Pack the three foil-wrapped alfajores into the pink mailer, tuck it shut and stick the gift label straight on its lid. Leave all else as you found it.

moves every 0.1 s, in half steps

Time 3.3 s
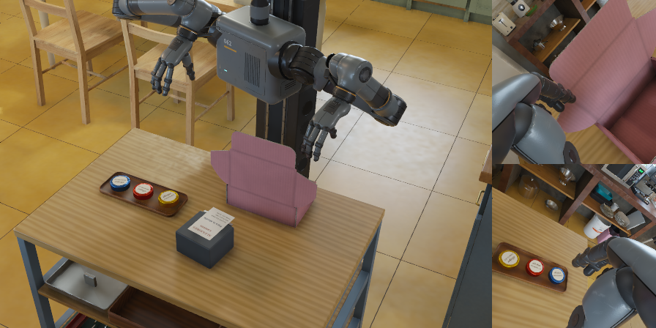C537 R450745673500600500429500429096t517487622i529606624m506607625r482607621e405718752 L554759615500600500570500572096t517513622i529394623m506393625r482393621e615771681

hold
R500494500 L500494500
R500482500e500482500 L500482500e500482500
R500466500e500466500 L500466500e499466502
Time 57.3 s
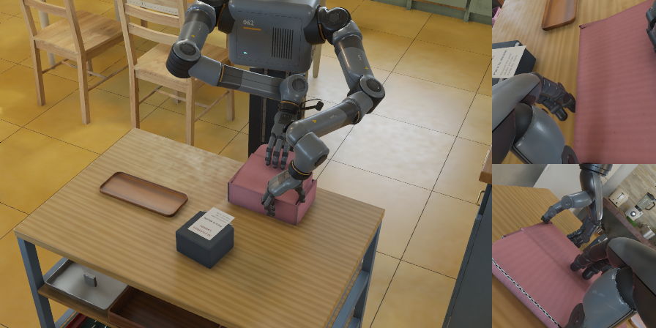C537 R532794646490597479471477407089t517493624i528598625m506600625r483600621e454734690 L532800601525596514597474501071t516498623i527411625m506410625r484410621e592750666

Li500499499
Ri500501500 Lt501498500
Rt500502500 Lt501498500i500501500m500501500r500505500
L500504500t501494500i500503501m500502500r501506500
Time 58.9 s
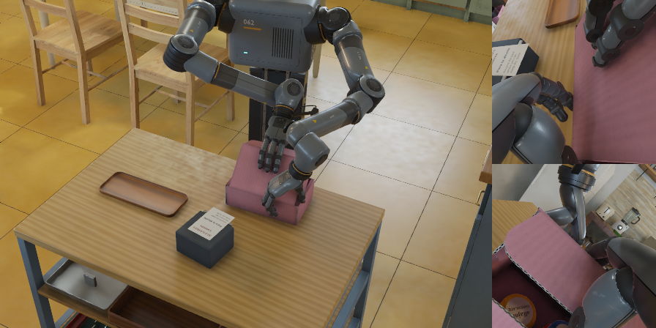C537 R525789631486595471472468409096t517492623i529608622m506606623r482602621e452729689 L532800601525596513597474503070t517497623i528409624m506412625r484416621e592750666

R477528467527500488500i499489503m500493501r500498500
R481526473525500489500t500508502i499488504m500495502r500498500 Li500502500
R488518484518500492500t499506501r500498501
R496512495512500495500t498507501i499488503m500495501r500497501 Lt500499501
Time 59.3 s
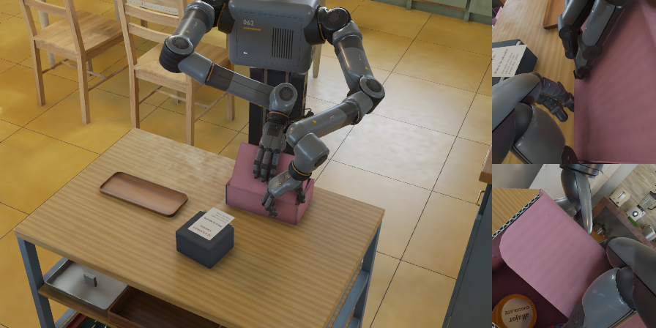C537 R522791627491598481471479407092t518497624i529606623m506605624r483601621e449730690 L532800601525596514597474502071t517498623i528410624m506412625r484416621e592750666

R497512501t498508501i499488503
Rt499508501r500498500
Rt499506501 L501506503501502498500
Rt499504501i499490503r500498500 Lt500497500
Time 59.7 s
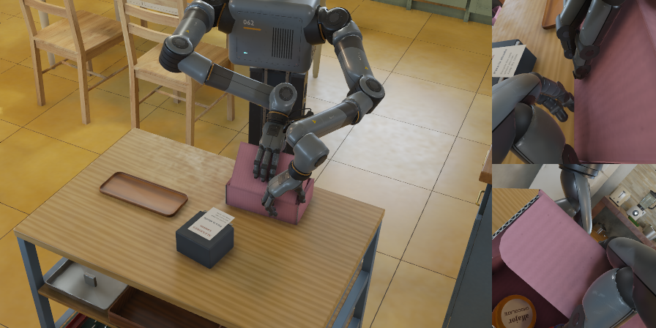C537 R522791627491598481471479407089t517499625i529605623m506604624r483600621e449730690 L532800601526596514597474502071t517499624i528410624m506412625r484416621e592750666

R498512499510498499500t499502500i500493502m500497500 Lt500495500i500503501m500501500
R501506494518490496500t500502500i500498501m500499500r500499500 L499508502t500495500
R507498488526482494500t500501500i500501500m500501500r500501500 L496512503
R506500490521486496500t500500501i500501500m500502500r500502500 L496512503t500497500i500502500
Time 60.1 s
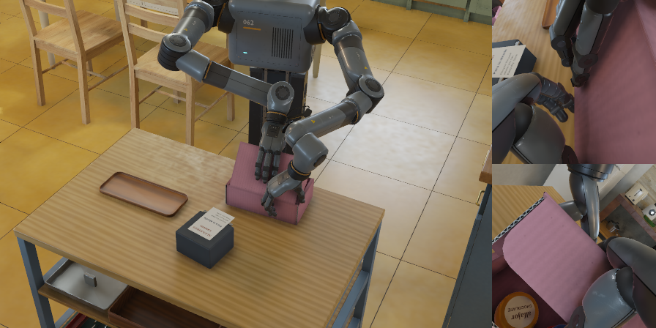C537 R523790626494599490478489403094t517496624i529608623m506605624r483600621e448729691 L531801601526596514596474502071t516500623i527412625m506413625r484416621e591750666

R503500495t500500501i500500501m500502500r500503500 Lm500499500
R503496504503498499500t500501500i500499500m500502500r500503500 Lt500496501i500499500
R505488512500498500500t500498499i500501499r500505500e498486499
R505482516497498501500t501497499i500499500
